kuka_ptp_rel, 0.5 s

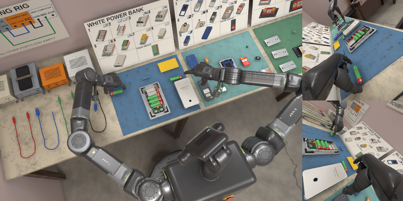R joints 126 64 -120 126 69 -31 35, 485 -160 100, 19 17 -97, 74 62 26, 60, tips 15 -4 125, 15 98 126, 6 44 74, -10 40 66, -21 39 60. L joints 99 40 -93 61 128 -78 -80, 585 225 37, 0 0 -100, 10 100 0, 54, tips 16 1 125, 15 -93 126, 6 -43 74, -10 -40 66, -21 -39 59. Torso joints 185. Base. Camera 55 209 1279, 32 -10 -94, -34 -94 -1

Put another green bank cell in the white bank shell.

R: GRIP(60.3)
L: PTP_REL {A1 -1.40, A2 -0.19, A3 0.26, A4 -0.27, A5 -0.47, A6 0.83, A7 -0.69}
L: GRIP(49.3)
L: SET_thumb({thumb_x 0.2, thumb_y -3.1, thumb_z 0.1})
L: SET_index({index_x 0.1, index_y 2.5, index_z 0.1})
